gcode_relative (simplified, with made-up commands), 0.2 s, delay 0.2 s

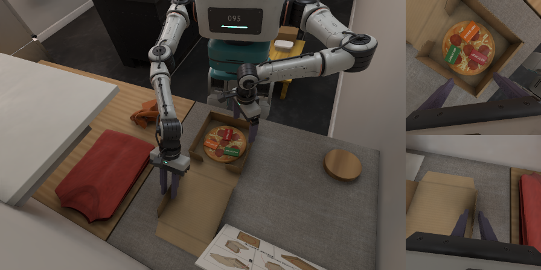R 742 -107 31, 46 -6 -89, -13 -99 0, 30. L 424 100 67, -1 -1 -100, -79 -61 1, 120. Base. Camera 955 174 770, -53 -26 -81, -29 95 -11

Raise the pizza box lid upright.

T2 G91 G1 X-0.2 Y0.0 Z-0.9 A0.0 B0.0 C0.0 S120.3
